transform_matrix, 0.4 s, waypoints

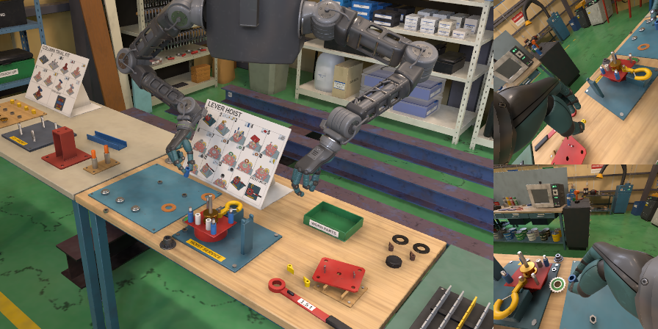R 318 -158 142, 34 46 -82, 81 -58 1, 3, tips 15 34 124, 16 60 125, 7 45 64, -10 43 56. L 473 265 215, -1 0 -100, -70 72 1, 26, tips 15 -26 124, 23 -67 125, 6 -67 125, -10 -40 66. Base. Camera 1734 375 947, -86 -20 -46, -23 97 2
right matrix: 0.472 0.813 0.341 0.318 0.670 -0.582 0.460 -0.158 0.573 0.011 -0.820 0.142; gripper: 0.003; thumb: 0.015 0.034 0.124; index: 0.016 0.060 0.125; middle: 0.007 0.045 0.064; ring: -0.010 0.043 0.056
left matrix: -0.715 -0.699 -0.010 0.473 -0.699 0.715 0.001 0.265 0.007 0.007 -1.000 0.215; gripper: 0.026; thumb: 0.015 -0.026 0.124; index: 0.023 -0.067 0.125; middle: 0.006 -0.067 0.125; ring: -0.010 -0.040 0.066
base: 0.000 0.000 0.000

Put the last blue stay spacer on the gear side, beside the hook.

right matrix: 0.341 0.807 0.482 0.403 0.465 -0.590 0.660 -0.060 0.817 -0.001 -0.577 0.142; gripper: 0.000; thumb: 0.016 0.048 0.120; index: 0.017 0.047 0.121
left matrix: -0.715 -0.699 -0.010 0.474 -0.699 0.715 0.000 0.265 0.007 0.007 -1.000 0.215
